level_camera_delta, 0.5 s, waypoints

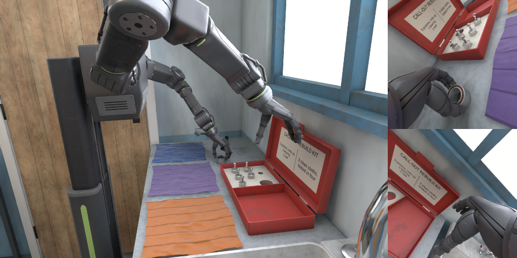R 206 229 642, 0 100 0, 100 0 10, 81, tips 13 -10 103, 18 89 104, 3 90 105, -11 90 102, -24 88 86. L 108 485 1138, 0 100 0, -87 0 49, 41, tips 13 -9 105, 20 -63 105, 5 -63 105, -8 -34 49, -18 -33 44. Base. Camera 514, -1 28 96, 100 5 0

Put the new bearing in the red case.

R500500500500500500500 L500468500500500500485t502476496i499513497m500513496r499499498l500499499
